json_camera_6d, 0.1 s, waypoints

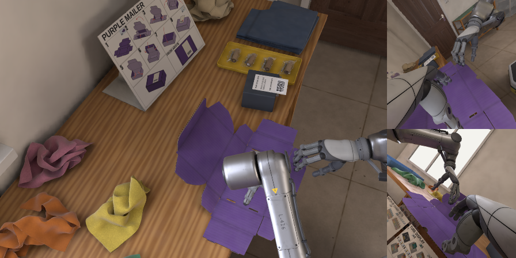R 331 119 1182, -56 52 64, -83 -38 -42, 60, tips 12 13 134, 25 89 135, 6 89 135, -11 89 131. L 174 150 1109, 3 63 78, -44 70 -55, 104, tips 9 10 133, 24 -112 135, 6 -113 135, -12 -113 132. Base. Camera 1832, -1 -64 -77
{"right": {"position": [0.331, 0.119, 1.182], "rotation": [-0.026, 0.767, -0.641, -0.827, -0.377, -0.418], "gripper": 0.060, "thumb": [0.012, 0.013, 0.134], "index": [0.025, 0.089, 0.135], "middle": [0.006, 0.089, 0.135], "ring": [-0.011, 0.089, 0.131]}, "left": {"position": [0.174, 0.150, 1.109], "rotation": [0.896, 0.327, -0.301, -0.443, 0.704, -0.555], "gripper": 0.104, "thumb": [0.009, 0.010, 0.133], "index": [0.024, -0.112, 0.135], "middle": [0.006, -0.113, 0.135], "ring": [-0.012, -0.113, 0.132]}, "base": [0.000, 0.000, 0.000]}

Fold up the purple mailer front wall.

{"right": {"position": [0.330, 0.130, 1.195], "rotation": [-0.022, 0.767, -0.641, -0.827, -0.374, -0.420], "gripper": 0.060, "thumb": [0.013, 0.013, 0.134], "index": [0.025, 0.088, 0.136], "middle": [0.006, 0.089, 0.135], "ring": [-0.012, 0.089, 0.131]}, "left": {"position": [0.175, 0.150, 1.187], "rotation": [0.909, 0.309, -0.279, -0.415, 0.718, -0.559], "gripper": 0.104, "thumb": [0.009, 0.010, 0.133], "index": [0.024, -0.112, 0.135], "middle": [0.006, -0.112, 0.135], "ring": [-0.012, -0.113, 0.132]}, "base": [-0.001, 0.000, 0.000]}
